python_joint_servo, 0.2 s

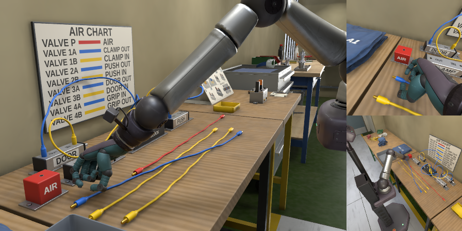R joints -44 64 -5 68 121 -6 -67, 609 490 30, 2 48 -88, 100 -4 0, 14, tips 17 26 106, 17 68 108, 6 43 74, -10 40 66, -22 39 59. Torso joints 720. Base. Camera 126 967 366, 45 -86 -24, -89 -46 -2
arm.servo_j([-0.768, 1.112, -0.080, 1.194, 2.111, -0.108, -1.176])
arm.gripper.move(0.014)
arm.move_thumb(0.017, 0.026, 0.106)
arm.move_index(0.017, 0.068, 0.108)
arm.move_middle(0.006, 0.043, 0.074)
arm.move_ring(-0.010, 0.040, 0.066)
arm.move_little(-0.022, 0.039, 0.059)
torso.move(0.720)
base.move(0.000, 0.000, 0.000)

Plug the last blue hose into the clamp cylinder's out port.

arm.servo_j([-0.794, 1.189, -0.100, 1.110, 2.118, -0.137, -1.130])
arm.move_index(0.017, 0.068, 0.107)
arm.move_middle(0.006, 0.044, 0.075)
arm.move_little(-0.021, 0.040, 0.059)
